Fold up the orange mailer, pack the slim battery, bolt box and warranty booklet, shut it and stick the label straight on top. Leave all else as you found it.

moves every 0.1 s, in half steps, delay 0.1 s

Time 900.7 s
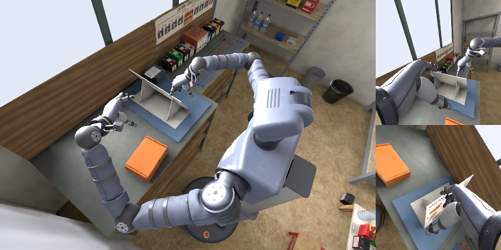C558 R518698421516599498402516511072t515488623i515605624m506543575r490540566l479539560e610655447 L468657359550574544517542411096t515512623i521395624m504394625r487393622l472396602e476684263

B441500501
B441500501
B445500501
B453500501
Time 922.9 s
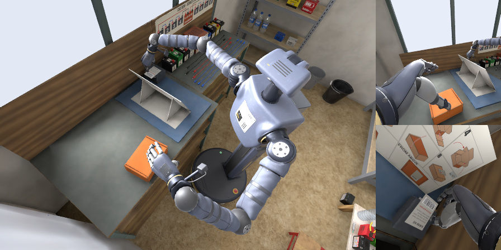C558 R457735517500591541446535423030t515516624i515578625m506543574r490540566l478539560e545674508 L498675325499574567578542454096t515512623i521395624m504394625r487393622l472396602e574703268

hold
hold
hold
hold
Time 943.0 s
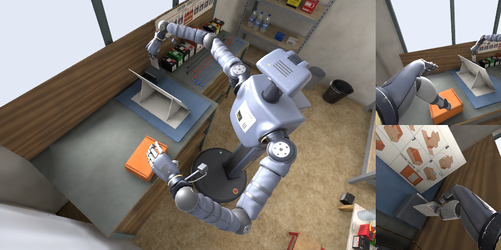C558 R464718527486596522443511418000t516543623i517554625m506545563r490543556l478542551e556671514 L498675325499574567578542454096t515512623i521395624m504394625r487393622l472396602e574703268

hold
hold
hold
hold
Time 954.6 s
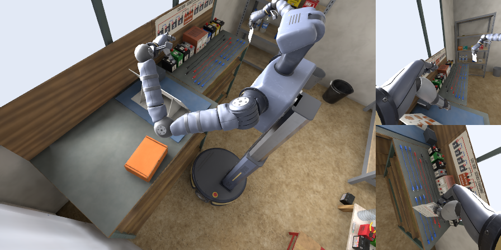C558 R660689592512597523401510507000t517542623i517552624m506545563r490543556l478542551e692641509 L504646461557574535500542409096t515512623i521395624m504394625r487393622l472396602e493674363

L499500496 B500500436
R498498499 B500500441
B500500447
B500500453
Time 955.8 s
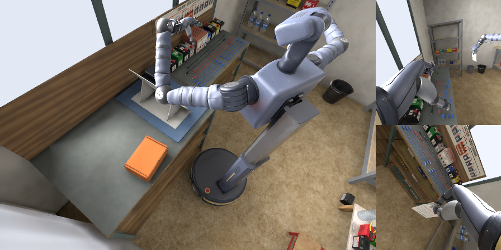C558 R715690572518597518407511534000t516542623i517552624m506545563r490543556l478542551e726641480 L528647489565574517475542413096t515512623i521395624m504394625r487393622l472396602e492674401

B471500500
B461500500
B452500500
B445500500
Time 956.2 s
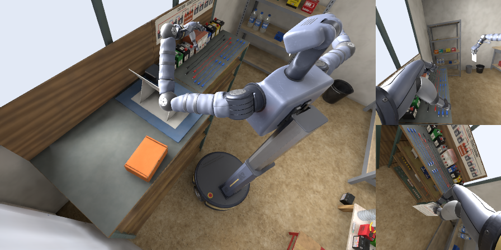C558 R725689555518597518407511534000t516542623i517553624m506545563r490543556l478542551e734641466 L538646472565574517475542413096t515512623i521395624m504394625r487393622l472396602e500674387

B440500500
B437500500
B435500500
B434500500
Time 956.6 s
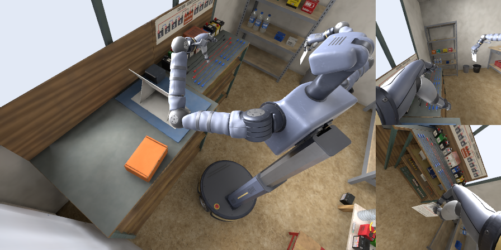C558 R737689534518597519407511534000t516542623i517553624m506545563r490543556l478542551e747641442 L550646451565574517475542413096t515512623i521395624m504394625r487393622l472396602e513674363

B435500500
B439500500
B445500499
B452500499
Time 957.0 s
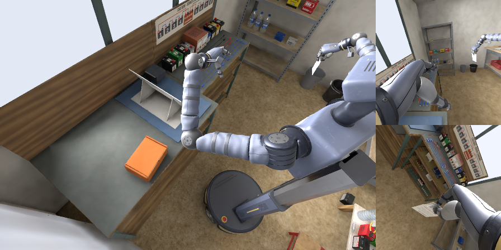C558 R751689509517597519407510534000t516542623i517553624m506545563r490543556l478542551e761641418 L564646426564574518475542413096t515512623i521395624m504394625r487393622l472396602e526674339

B460500500
B469500500
B479500500
B490500500
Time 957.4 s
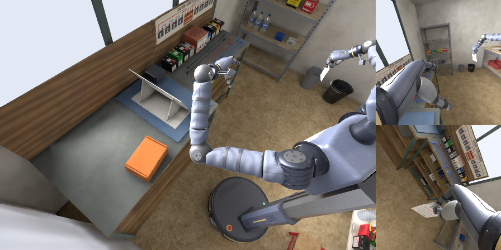C558 R758689497517597519407510534000t516542623i517553624m506545563r490543556l478542551e768641405 L571646414564574518475542413096t515512623i521395624m504394625r487393622l472396602e533674327

B498500504
B501500511
B501500522
R496500501 L496500499 B500500533
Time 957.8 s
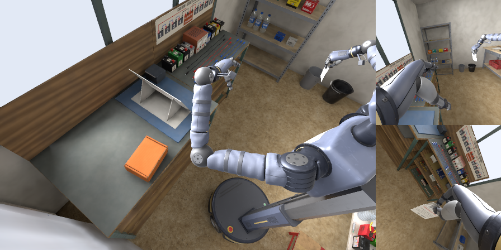C558 R752690501517597519406510531000t516542623i517553624m506545563r490543556l478542551e765641408 L568647412564574519478542412096t515512623i521395624m504394625r487393622l472396602e533674322

R497496497 L498498492 B500500543
B500500551
R496498499 L497500497 B500500559
B500500565
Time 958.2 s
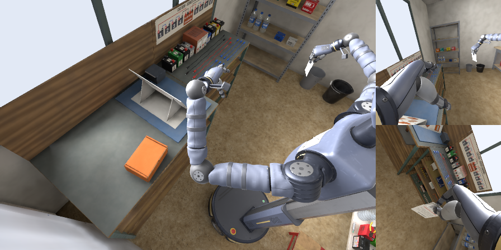C558 R722689512514597522402510517000t516542623i517553624m506545563r490543556l478542551e749641423 L554646396560574529491542410096t515512623i521395624m504394625r487393622l472396602e533674303

R496500501 L498500501 B500500570
B500500574
Rt500508497i502489495 B500500577
B500500579
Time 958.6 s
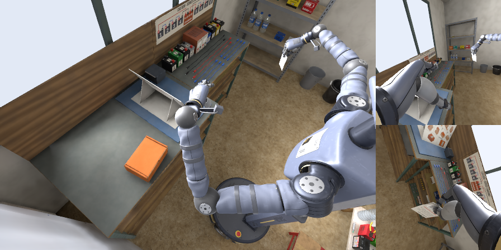C558 R675689520509597524401510494000t516542623i517553624m506545563r490543556l478542551e722641440 L538646370552574542512542410096t515512623i521395624m504394625r487393622l472396602e539674274

L499500496 B500500579
B500500577
B500500574
B500500570
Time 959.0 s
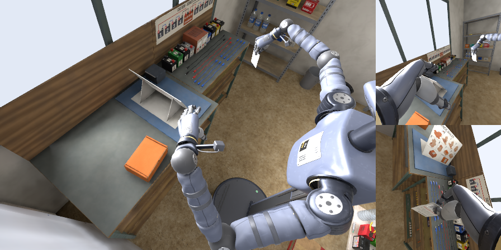C558 R626689518503597525405511471000t516542624i518552624m506545563r490543556l478542551e690641451 L527646338541574553533542415096t515512623i521395624m504394625r487393622l472396602e551674246

B500500564
L502498501 B500500557
B500500549
R502500501 B500500540
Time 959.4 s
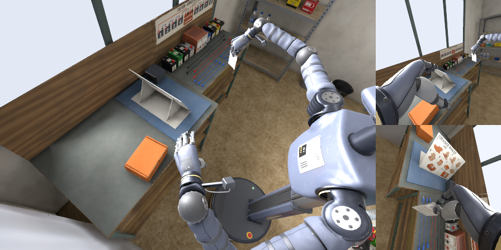C558 R590689508498597526412511455000t516542624i518552624m506545563r490543556l478542551e665641453 L525646314531574559547542423096t515512623i521395624m504394625r487393622l472396602e565674227

B500500531
R505502503 L501500504 B500500521
B500500510
R505500503 B504500502
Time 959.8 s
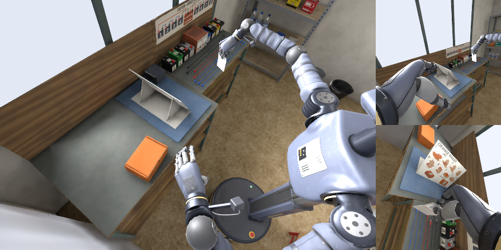C558 R577689502497597525415511449000t516542624i518552624m506545563r490543556l478542551e656641453 L525646305527574561552542426096t515512623i521395624m504394625r487393622l472396602e571674221

B515500500
B529500500
B542500499
B551500499
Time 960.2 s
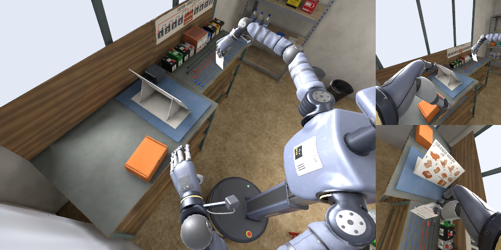C558 R568689505496597525415510449000t516542624i518552624m506545563r490543556l478542551e645641455 L516645307526575561552543426096t515512623i521395624m504394625r487393622l472396602e559674223

B557500500
L496502501 B559500500
B557500500
B551500500
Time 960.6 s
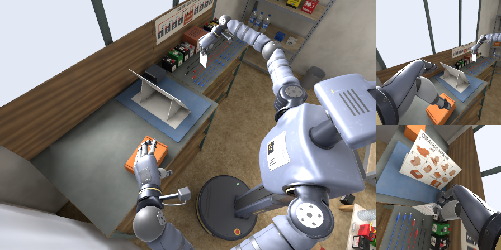C558 R541690509497597525415511449000t516542624i518552624m506545563r490543556l478542551e620641459 L488647311527574561552542426096t515512623i521395624m504394625r487393622l472396602e534674227

B542500500
B529500500
B515500500
hold
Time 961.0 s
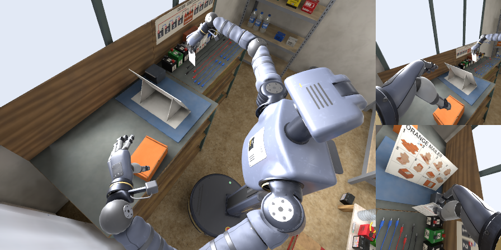C558 R526690511497597525415511449000t516542624i518552624m506545563r490543556l478542551e606641462 L474647314527574561553542426096t515512623i521395624m504394625r487393622l472396602e521674229

hold
hold
hold
hold
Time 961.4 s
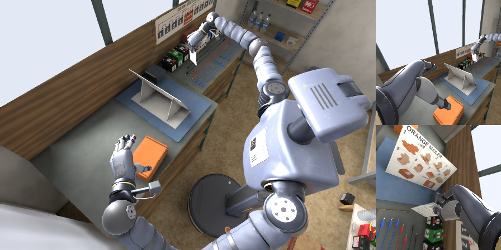C558 R529689511496597525415510449000t516542624i518552624m506545563r490543556l478542551e607641462 L477646313527574561552542426096t515512623i521395624m504394625r487393622l472396602e521674229

hold
hold
hold
hold
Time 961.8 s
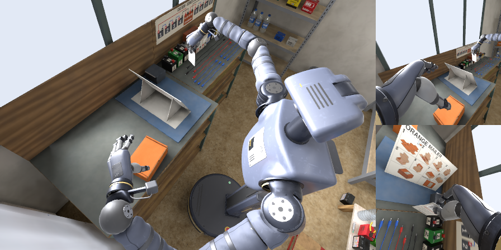C558 R528689511497597525415511449000t516542624i518552624m506545563r490543556l478542551e606641462 L476646313527574561552542426096t515512623i521395624m504394625r487393622l472396602e521674229

hold
hold
hold
hold
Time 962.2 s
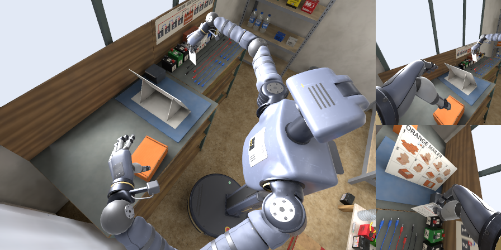C558 R528689511497597525415510449000t516542624i518552624m506545563r490543556l478542551e606641462 L476646314527574561552542426096t515512623i521395624m504394625r487393622l472396602e521674229

hold
hold
hold
hold
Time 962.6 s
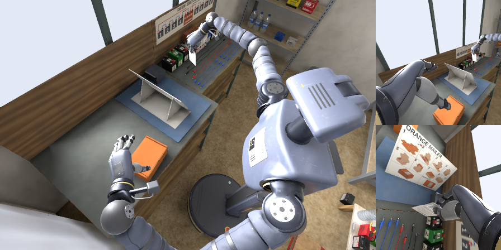C558 R528689511497597525415510449000t516542624i518552624m506545563r490543556l478542551e606641462 L476646313527574561552542426096t515512623i521395624m504394625r487393622l472396602e521674229

hold
hold
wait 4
Rt501509497i501490496
hold
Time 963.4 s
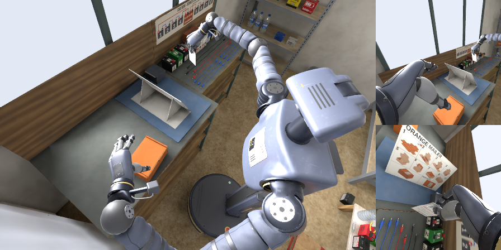C558 R528689511497597525415510449000t516542624i518552624m506545563r490543556l478542551e606641462 L476646313527574561552542426096t515512623i521395624m504394625r487393622l472396602e521674229

Lt503499501i500498499
Lt526484503i501489495m500494499r500499499
Lt553454493i503480490m500483496r499489496l498497498
Lt558425474i505468478m500467488r498481492l495492495
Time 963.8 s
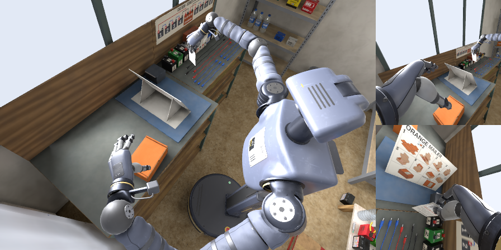C558 R528689511497597525415510449000t516542624i517553624m506545563r490543556l478542551e606641462 L476646313527574561552542426096t529505625i521389622m504390625r487392621l472396602e521674229

Lt529410456i505472477m501466484r496468480l491486488
Lt491424457i503481481m501476486r496478485l490484485
Rt501508497 Lt476454473i501492491m500488491r497487489l493490490
Rt501507497i502490496 Lm500492492r498492492l496494493
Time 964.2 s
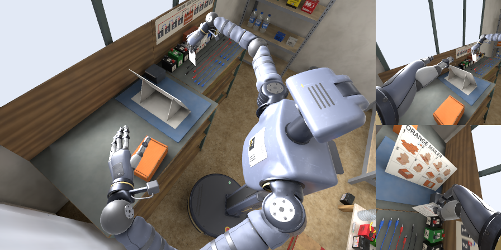C558 R528689511497597525415510449000t516542624i517553624m506545563r490543556l478542551e606641462 L476646313527574561552542426036t570407581i526359601m505354609r483362604l463383592e521674229

Rt501508497 Lt491494497m500494494
R500498485500502500500t501507497i502491496 L502508499
R501492446501510498500t500509497i500491496 L504526499497500503500l499497496
R504488412501518498500 L506542498493502506500
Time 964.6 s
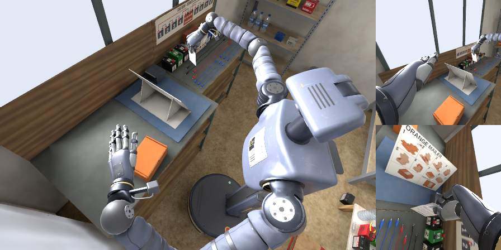C558 R528689509497597526414511450000t517542623i519552624m506545563r490543556l478542551e611640461 L476648314527575561552542426028t555396575i526360601m504346602r482355598l461381590e522675229

R508484396501520498500 L507550496491502507500
R507484392501518498500 L507550496493502506500l499496495
R503486393499518498500 L504550499493502506500
R502488396499520496500 L502552501491502505500
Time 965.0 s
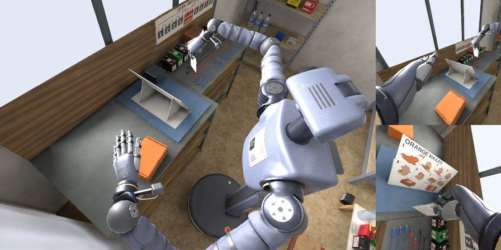C558 R530686486503596527408514463000t516542623i517553624m506545563r490543556l478542551e624637459 L477659313524579556549540423028t555396575i526360601m504346602r482355598l461380589e526680227

R502488398499520496500 L502552501491502505500
R502486398499520496500 L504550501493502506500
R504486395501520496500 L506550498493502506500
R504486395501520496500e489510505 L506550498491502507500
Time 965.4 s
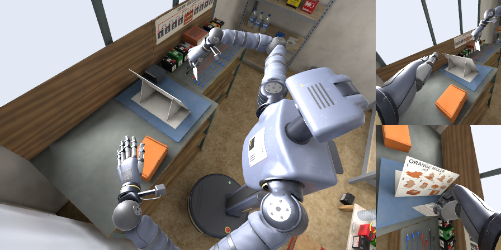C558 R531683461511596527404517480000t516542623i517553624m506545563r490543556l478542551e627635458 L478672313521584551546537419028t555396575i526360601m504346602r482355598l461380588e529683226

R502488396499520498500 L506550498491500507500
R499490399499522498500 L504550501493500506500
R494494398501522496500 L504552501493502504500
R486496398501522496500 L504552501493502504500
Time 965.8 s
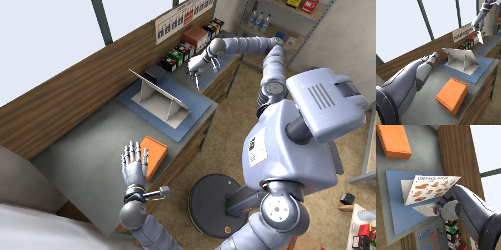C558 R531680441516595526402518493000t516542623i517553624m506545563r490543556l478542551e619638460 L479682313518587546544535417028t555396575i526360601m504346602r482355598l461380588e533686225

R476502399499522496500 L504550499493502506500
R470508400499522496500 L504550499491502507500
R463512404501522496500e357528488 L504550499491502507500
R454516409501522496500e354528475 L506550500493502506500
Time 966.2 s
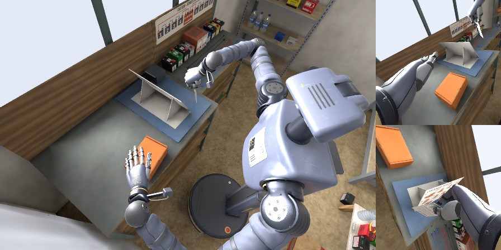C558 R526681419522595523403521509000t516542623i517553624m506545563r490543556l478542551e592644461 L480693312515590540541531415028t555396575i526360601m504346602r482355598l461380588e536689224

R449520413501522496500e358524461 L506550498493502506500
R449524413501520496500e370518451 L504552499493502506500
R448526417501518498500e385498445 L504552499493502506500
R447530423501516498500e402476446 L506550500491502507500
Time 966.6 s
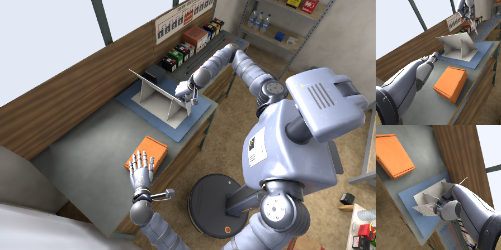C558 R515686399529594520406524525000t516542623i517553624m506545563r490543556l478542551e563647450 L481705312511593535539529412028t555396575i526360601m504346602r482355598l461380588e539692224

R447532430501516498500e414472445 L506550500491500507500
R450532433499514498500e423472441 L506550500493500506500
R452536439499510498500e433484440 L506550500493502504500
R451540443500508500500 L506550500493502504500
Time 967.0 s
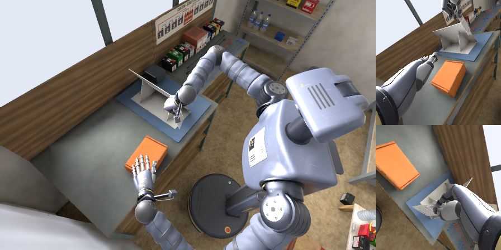C558 R504693384533593517410526535000t516542623i517553624m506545563r490543556l478542551e546642437 L482716312507595530537525411028t555396575i526360601m504346602r482355598l461380588e542695224

R452542447500508500500 L506550500491502507500
R455542452500506500500 L506552500491502507500
R456542454500506500500 L504550501493502506500
R455544457 L506550500493502506500
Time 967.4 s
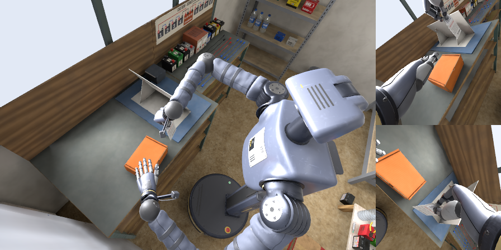C558 R493702372535592516412526540000t516542623i517553624m506545563r490543556l478542551e536647425 L483727312504597524534521409028t555396575i526360601m504346602r482355598l461380588e545698225

R455546457500504500500 L506550498491502507500
R455546457500504500500 L506552498491500507500
R455544457501504502500e476518442 L506552500493500506500
R457544456501504502500e476518436 L506550500493502506500
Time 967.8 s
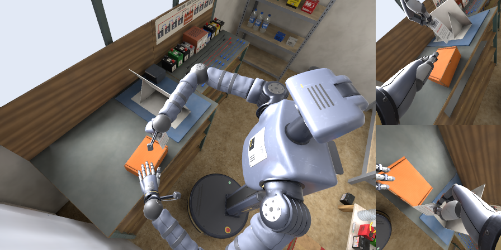C558 R483712363536592515414527543000t516542623i517553624m506545563r490543556l478542551e529652412 L484739311500598518533517407028t555396575i526360601m504346602r482355598l461380588e547700226

R457544456500504500500e480520435 L506550500493502506500
R463542463500504500500 L504544499493502506500
R478522479 L502524499
hold
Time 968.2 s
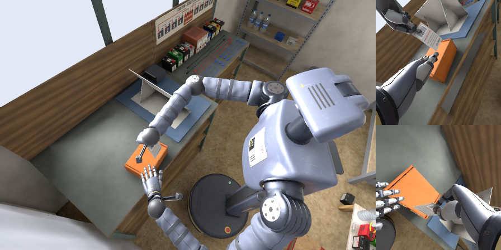C558 R474722354537592514416527546000t516542623i517553624m506545563r490543556l478542551e526656400 L485749311496599513531514406028t555396575i526360601m504346602r482355598l461380588e549702227

hold
hold
hold
L499500498
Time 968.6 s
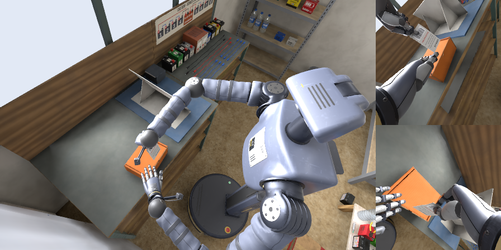C558 R474721354537592514415527546000t516542623i517553624m506545563r490543556l478542551e526656400 L485749311496599513531514406028t555396575i526360601m504346602r482355598l461380588e549702227

L499500496
hold
hold
R501510498496502501500
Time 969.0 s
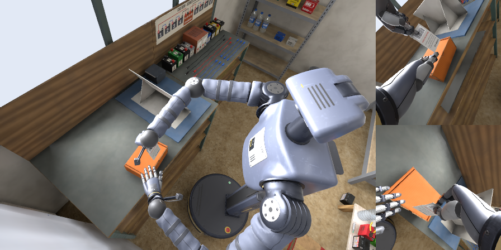C558 R474721354537592514415527546000t516542623i517553624m506545563r490543556l478542551e526656400 L485749311496599513531514406028t555396575i526360601m504346602r482355598l461380588e549702227

R503522495
R503526495496502501500
R500522494496502501500
R496520499
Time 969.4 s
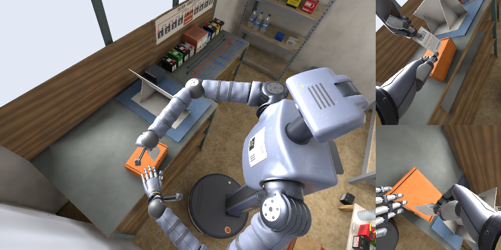C558 R474726353536593511416527547000t516542623i517553624m506545563r490543556l478542551e526659400 L485749311496599513531514406028t555396575i526360601m504346602r482355598l461380588e549702227

R489520505
R484516509
R480514512
R480514512
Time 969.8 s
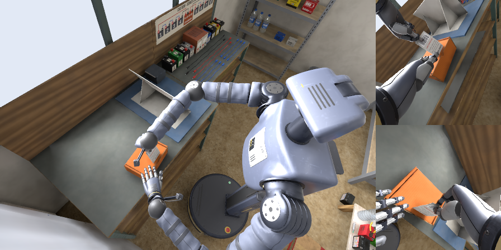C558 R472730354536593510416528547000t516542623i517553624m506545563r490543556l478542551e526661398 L485749311496599513531514406028t555396575i526360601m504346602r482355598l461380588e549702227

R482516509
R484518509
R484520509
R484520509
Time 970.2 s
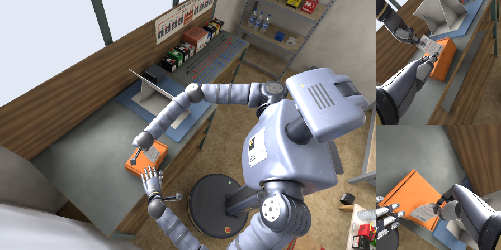C558 R467734356536593510416528547000t516542623i517553624m506545563r490543556l478542551e526663396 L485749311496599513531514406028t555396575i526360601m504346602r482355598l461380588e549702227

R488522508
R489524505
R491524505
R491524505
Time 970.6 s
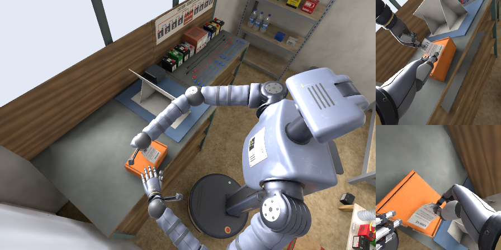C558 R465739358536593510416528547000t516542623i517553624m506545563r490543556l478542551e527665393 L485749311496599513531514406028t555396575i526360601m504346602r482355598l461380588e549702227

R493524504
R499516502
hold
hold
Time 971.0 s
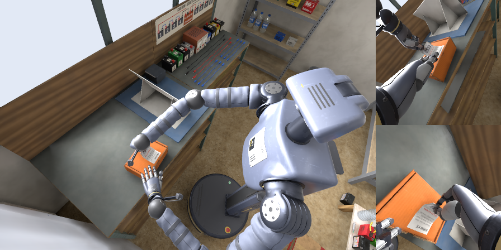C558 R463743358536593510416527547000t516542623i517553624m506545563r490543556l478542551e527667392 L485749311496599513531514406028t555396575i526360601m504346602r482355598l461380588e549702227

L506508529
L512516559
L515520568
L513520563
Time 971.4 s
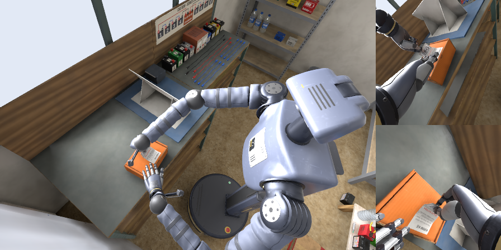C558 R464743358536593510416527547000t516542623i517553624m506545563r490543556l478542551e527667392 L486751319496599514531514406028t555396575i526360601m504346602r482355598l461380588e548705233

L509520547
L507522531
L505522519
R500500500 L504520513
